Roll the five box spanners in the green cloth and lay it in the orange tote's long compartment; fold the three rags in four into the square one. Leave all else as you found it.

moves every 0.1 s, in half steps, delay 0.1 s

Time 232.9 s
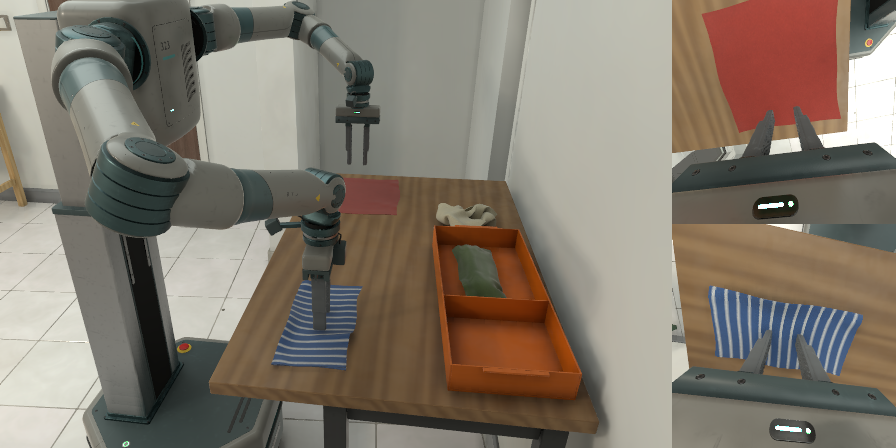C527 R490655451500600500511500599044e438559390 L513639625499600495401500514036e464542691

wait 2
R498500500
R498502500
R498504499
R498506499
R498508499
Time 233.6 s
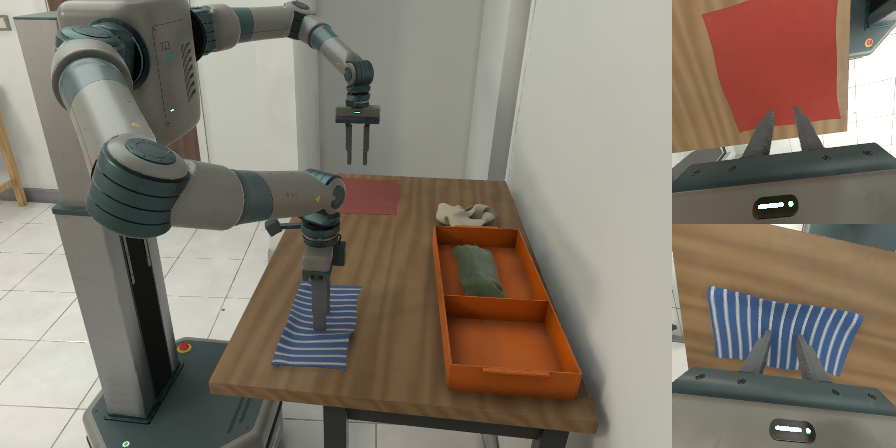C527 R490655451500600500511500599044e438560391 L513639625499600495401500514036e464542691

R498508500
R498508500500500500496
hold
R498506499
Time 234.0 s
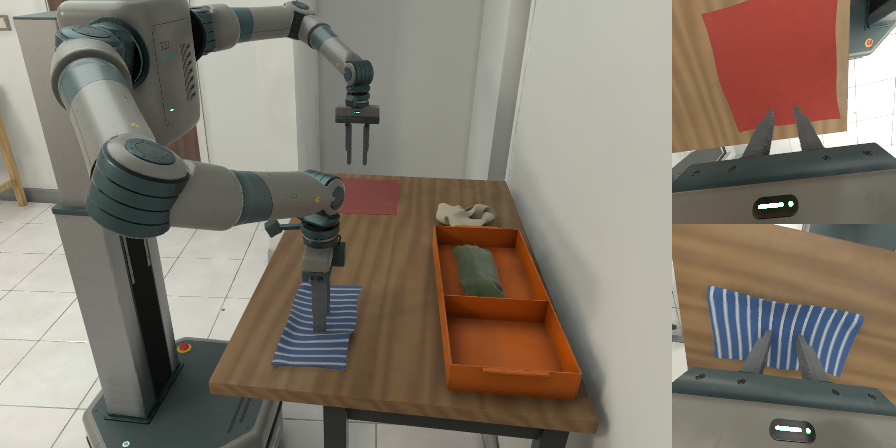C527 R490656452500600500511500599041e438560391 L513639625499600495401500514036e464542691

hold
R498504499500500500496
hold
hold
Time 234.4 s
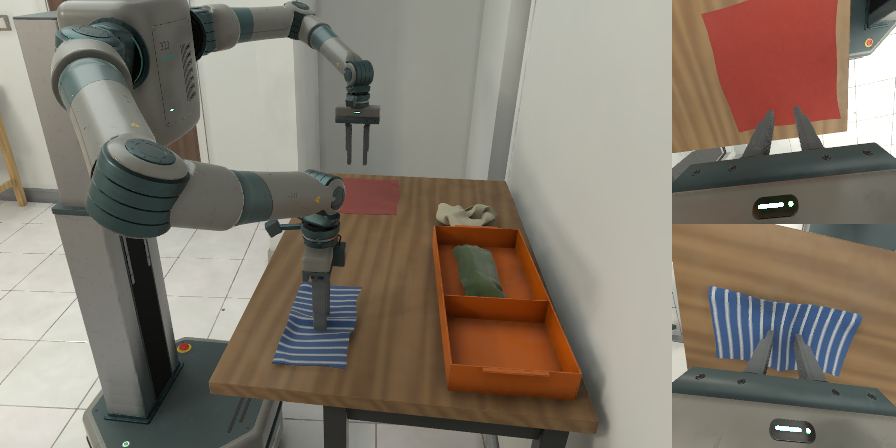C527 R490656452500600500510500599037e438560391 L513639625499600495401500514036e464542691

hold
R498504499500500500496
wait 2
R498506499
R498506499500500500496
